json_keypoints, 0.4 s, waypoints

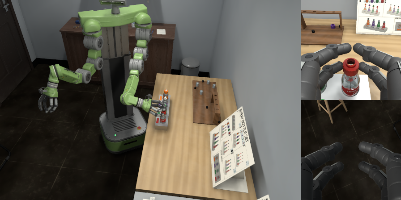R 487 -613 200, 36 -45 -82, -78 -63 1, 25, tips 18 -20 147, 18 20 147, -18 21 147, -18 -21 146. L 707 97 148, 45 84 -28, 88 -48 -1, 2, tips 18 11 143, 18 -7 142, -18 -20 146, -18 21 146. Base. Camera 1776 -465 1254, -70 30 -65, 38 92 2
{"right": {"points": [444.0, -559.2, 298.4, 504.3, -599.2, 200.1, 469.5, -627.4, 200.4], "thumb": [18.4, -20.4, 147.0], "index": [18.4, 20.4, 146.7], "middle": [-18.4, 20.7, 146.6], "ring": [-18.4, -20.5, 146.5]}, "left": {"points": [652.3, -4.2, 182.0, 716.4, 92.0, 148.0, 697.3, 102.4, 148.3], "thumb": [18.4, 10.6, 142.9], "index": [18.4, -7.2, 141.9], "middle": [-18.4, -19.5, 146.2], "ring": [-18.4, 20.6, 146.1]}, "base": [0.0, 0.0, 0.000]}

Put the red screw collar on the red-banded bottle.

{"right": {"points": [444.0, -559.1, 298.4, 504.3, -599.1, 200.1, 469.4, -627.3, 200.4], "thumb": [18.4, -20.5, 147.0], "index": [18.4, 20.5, 146.7], "middle": [-18.4, 20.5, 146.8], "ring": [-18.4, -20.8, 146.8]}, "left": {"points": [652.3, -5.4, 174.0, 716.0, 91.0, 140.2, 697.6, 101.0, 140.4], "thumb": [18.4, 10.0, 142.8], "index": [18.4, -6.9, 141.7], "middle": [-18.4, -5.5, 141.6], "ring": [-18.4, 6.6, 141.4]}, "base": [-0.1, 0.2, 0.000]}
